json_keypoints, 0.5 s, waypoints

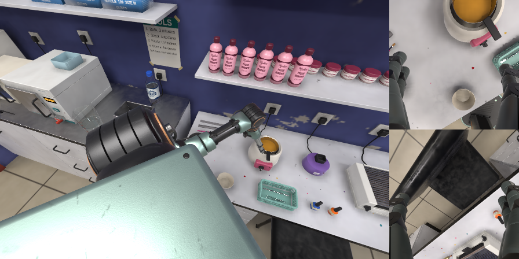R 544 -237 1033, 0 0 -100, 0 100 0, 126, tips 0 -75 146, 12 74 147, -12 74 147. L 555 385 1016, 32 9 -94, 13 -99 -5, 126, tips 0 75 145, 12 -74 147, -12 -74 147. Camera 90 70 1676, 29 58 -76, 89 -46 0
{"right": {"points": [544.6, -236.9, 1153.1, 544.5, -310.3, 1033.3, 544.4, -164.2, 1033.0], "thumb": [0.0, -74.9, 145.6], "index": [11.5, 73.6, 146.7], "middle": [-11.5, 73.6, 146.7]}, "left": {"points": [517.0, 374.8, 1129.0, 564.8, 313.0, 1012.3, 545.8, 457.7, 1019.3], "thumb": [0.0, 75.1, 145.5], "index": [11.5, -74.0, 146.6], "middle": [-11.5, -74.0, 146.6]}}

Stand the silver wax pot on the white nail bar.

{"right": {"points": [544.7, -237.3, 1153.0, 544.6, -310.5, 1033.1, 544.5, -164.4, 1032.9]}, "left": {"points": [629.2, 356.9, 1079.9, 706.1, 305.9, 974.0, 674.3, 448.2, 983.2]}}
